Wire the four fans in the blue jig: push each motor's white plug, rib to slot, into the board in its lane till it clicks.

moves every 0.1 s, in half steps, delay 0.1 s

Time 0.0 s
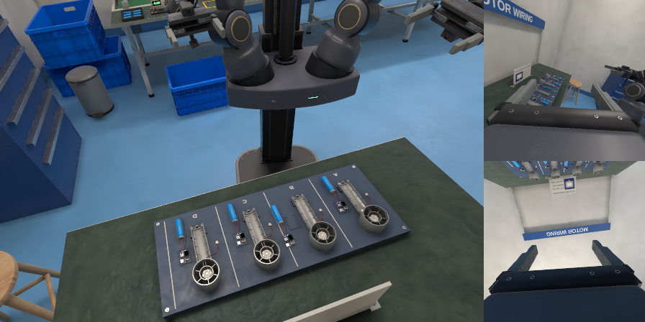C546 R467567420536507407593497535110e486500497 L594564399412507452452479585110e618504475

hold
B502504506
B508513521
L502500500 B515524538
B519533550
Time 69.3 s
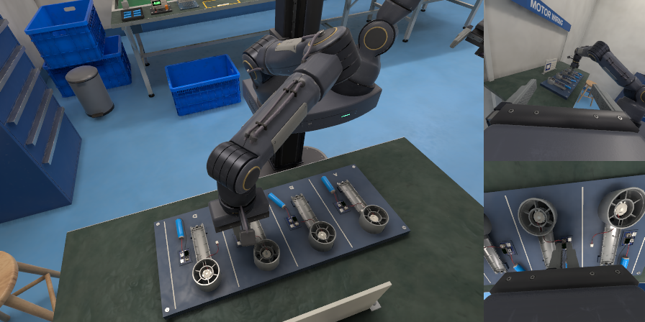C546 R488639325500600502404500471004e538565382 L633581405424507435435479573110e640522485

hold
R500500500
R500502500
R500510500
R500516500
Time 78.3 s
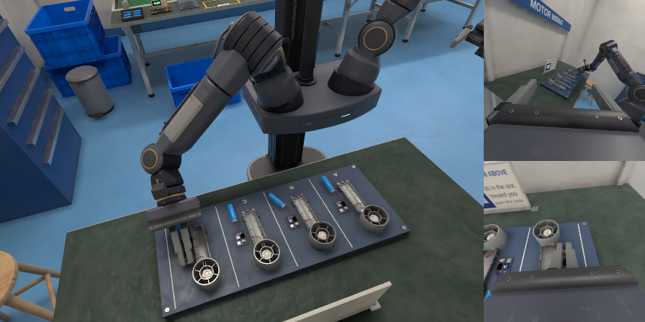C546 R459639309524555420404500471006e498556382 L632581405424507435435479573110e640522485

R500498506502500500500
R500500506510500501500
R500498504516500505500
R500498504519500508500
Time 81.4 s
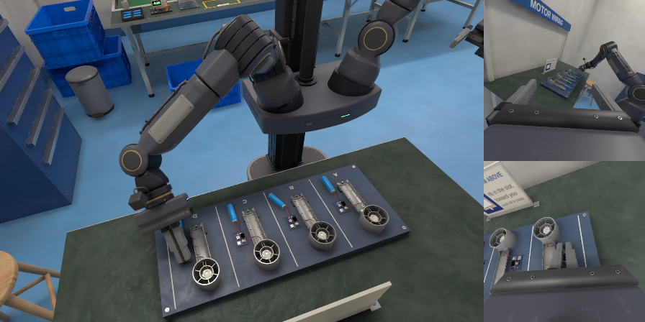C546 R457638311536566434407521471006e494557382 L632581405424507435435479573110e640522485

R498500504481504507500e506494500
R498498504477504510500
R500500504477504512500
R502502504483502515500
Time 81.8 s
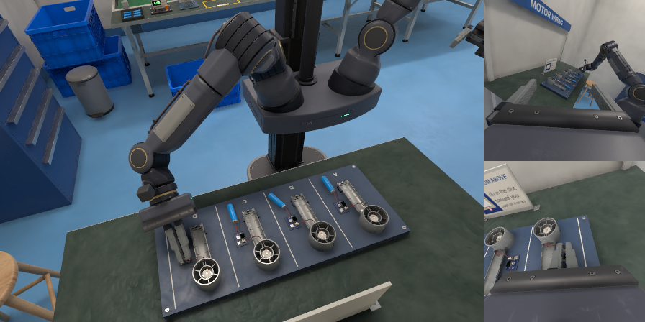C546 R458639312530558424405512471006e495556382 L632581405424507435435479573110e640522485

R502502504491500513500
R500500504495500510500
hold
hold
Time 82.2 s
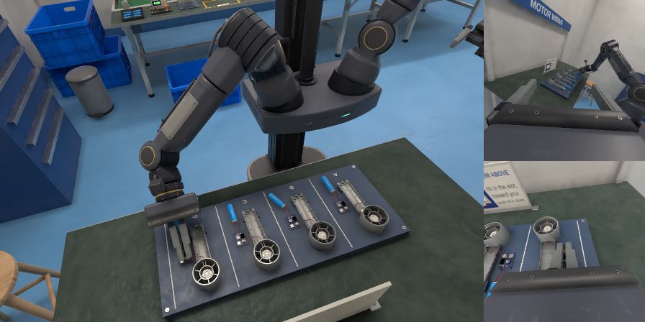C546 R458639312525555420404501471006e496555383 L632582405424507435435479573110e640522485

hold
R500500502502500500510
R500500502502500500507
hold
hold
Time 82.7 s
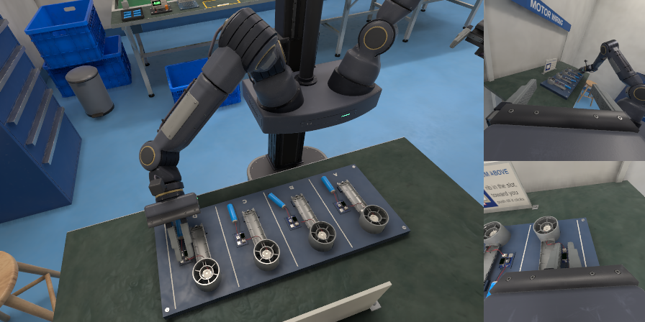C546 R458639312525555421404502471016e496555383 L632581405424507435435479573110e640522485

R500498502504500500500
R500496506510500505500
R499492508515500507500
R499492510517500507500
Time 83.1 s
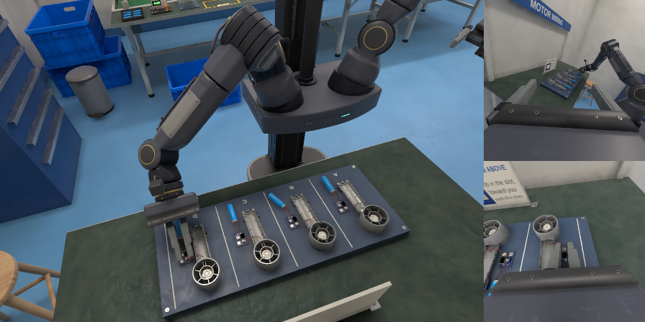C546 R458639313524561425404501471013e498553384 L632581405424507435435479573110e640522485

R497496510521500510500
R497498514529500510500e532500498
R497500514535500511500e537508493
R499500510535498511500e533516488
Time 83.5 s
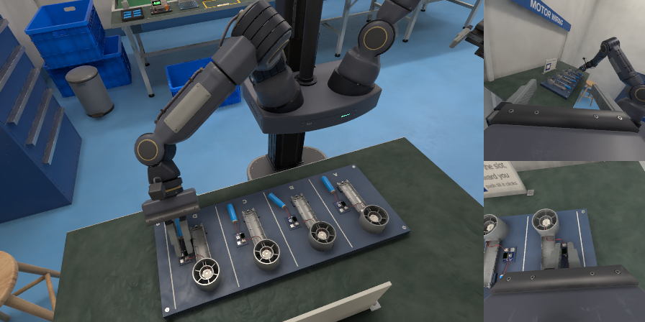C546 R457638315519575437404500471013e503552384 L632582405424507435435479573110e640522485

R498500506533498511500
R498502506533500511500
R498502506533500511500
R498500506533500511500
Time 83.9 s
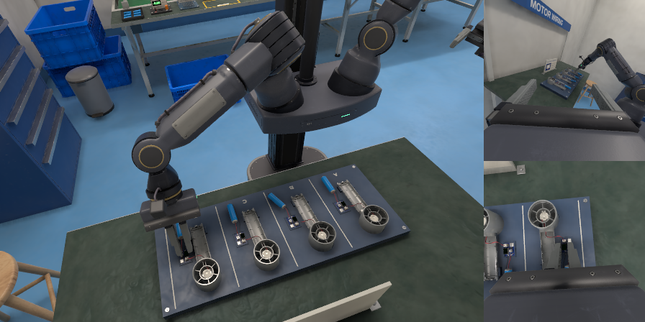C546 R456639317512592462405500470013e510558380 L632581405424507435435479573110e640522485

R498502506535500513500
R500502502535500513500
R502502498535500511500e500554478
R502500494535500511500
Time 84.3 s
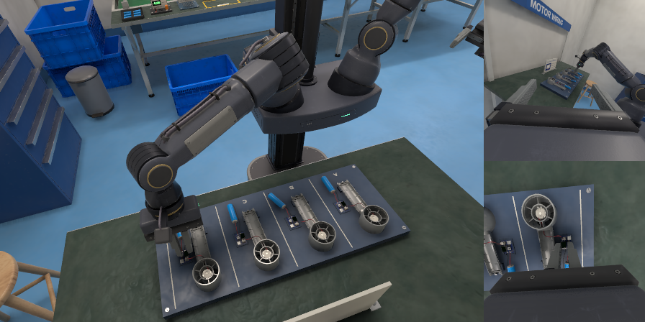C546 R456639317505599485404500470013e511564377 L632581405424507435435479573110e640522485

R502500494529500508500
R502500498
hold
hold
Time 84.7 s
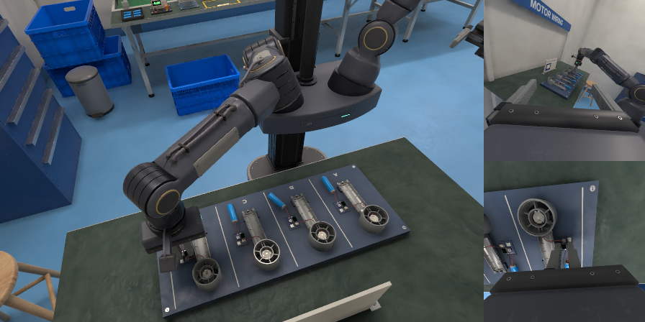C546 R457639316500600502404500471013e508573374 L632581405424507435435479573110e640522485

R500498500
R500498500500500500500
hold
hold
R500498502500500500494
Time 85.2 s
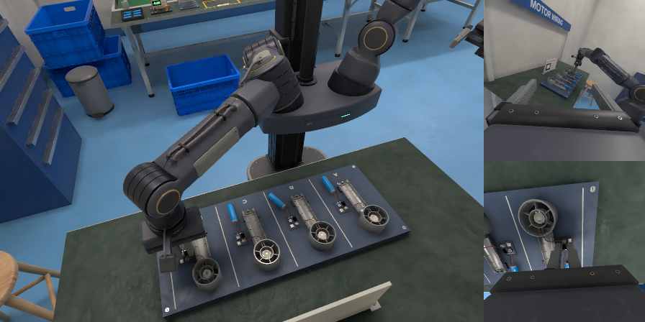C546 R457639316500600502404500471013e508573374 L632581405424507435435479573110e640522485

hold
hold
hold
hold
R500502502
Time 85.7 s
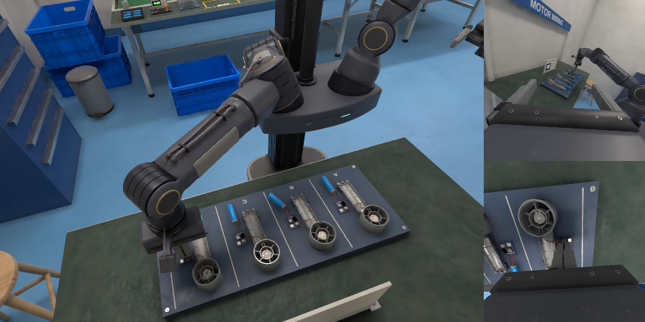C546 R457639316500600502404500471003e508573374 L632581405424507435435479573110e640522485

R500506500
R500512500
R500518500
R500530500
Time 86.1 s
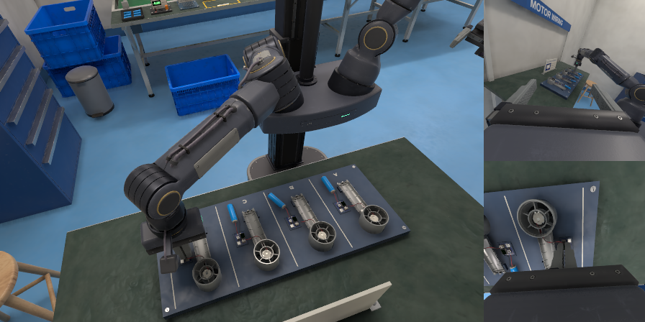C546 R457640316500600502404500471003e508573373 L633581406424507435435479573110e640522485

R500540500500500500500
R500540500
R500538500
R500528500
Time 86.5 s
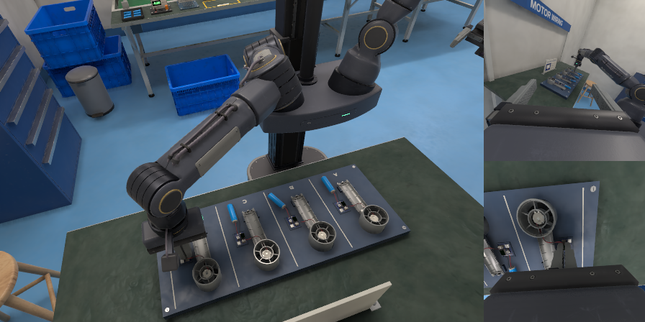C546 R457640316499600500404499470003e508573373 L633582406424507435435479573110e641522485

R500516500
R500506500
R500496500
R500494500
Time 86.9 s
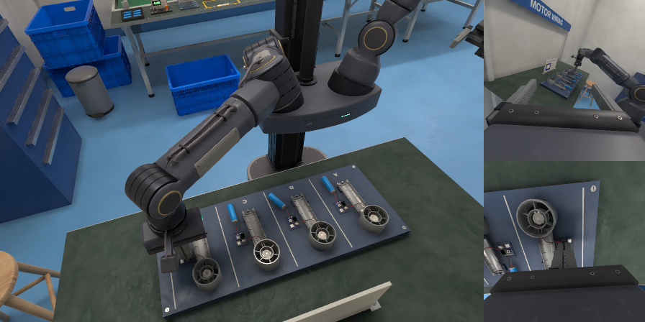C546 R457640316500600501404500471003e508573374 L633582405424507435435479573110e640522485

hold
hold
hold
hold
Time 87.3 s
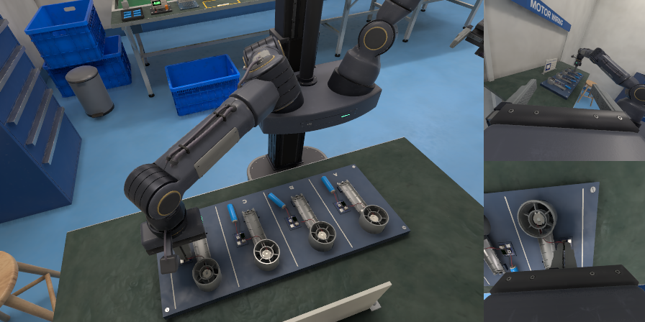C546 R457640315500600501404500471003e508573374 L632581405424507435435479573110e640522485

R498496506500500500512
R497490508498500500522
R497480510486500497500e515476507
R497472510475500492538e521458516
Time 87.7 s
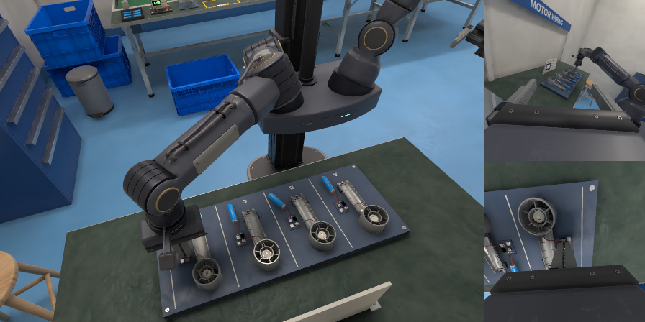C546 R456638316501600497404500470011e509570375 L632581405424507435435479573110e640522485

R497468510469500490500
R497466510467500489500
R497468512465500489500
R497468512467500489510
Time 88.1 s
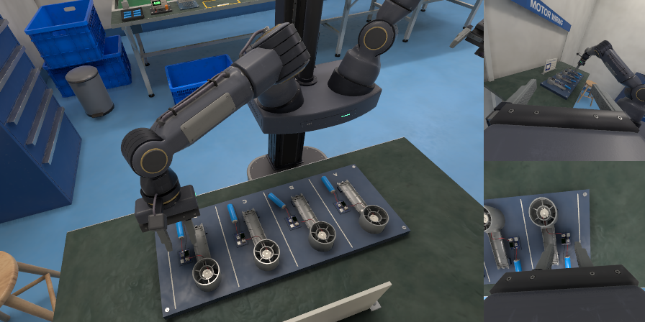C546 R456631318508596472404500470041e512557381 L632581406424507435435479573110e640522485

R497468514469500490500
R495470516471500490500e488456529
R495470516471500490500e486460529
R495472514475502492500
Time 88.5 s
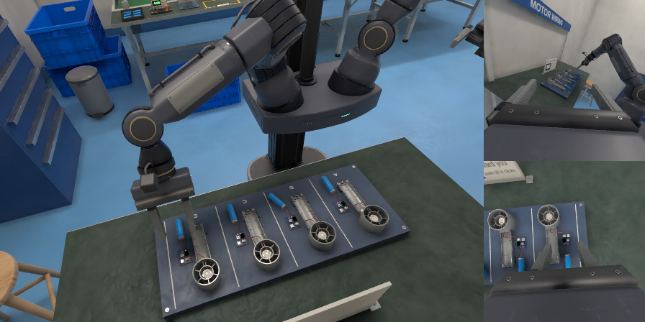C546 R455625321515586451404500470051e509546388 L632581405424507435435479573110e640522485

R497482510484502495500
hold
hold
hold
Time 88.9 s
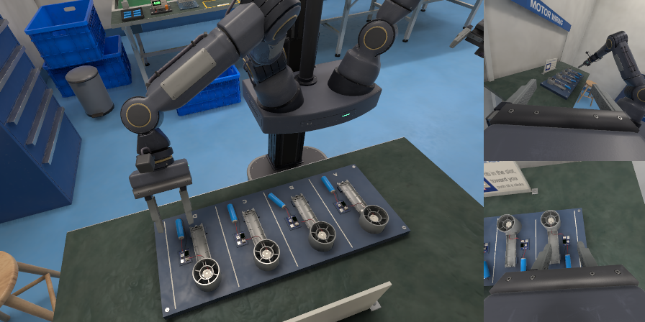C546 R455622322517582445404500471051e507543390 L632581405424507435435479573110e640522485

hold
hold
hold
hold
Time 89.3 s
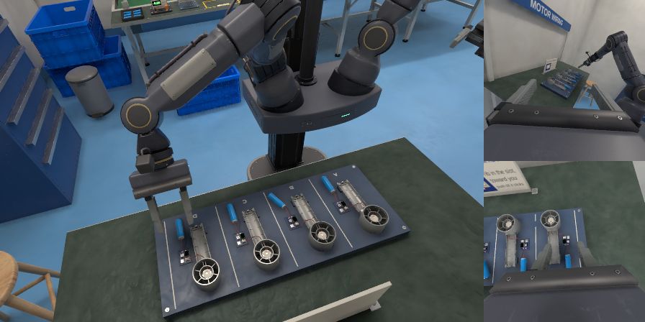C546 R455622322517582445404500471051e507543390 L632581405424507435435479573110e640522485

hold
hold
hold
hold
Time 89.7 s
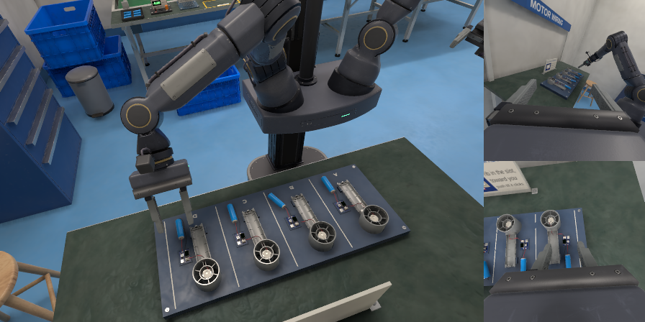C546 R455622322517582445404500471051e507543390 L632581405424507435435479573110e640522485

done
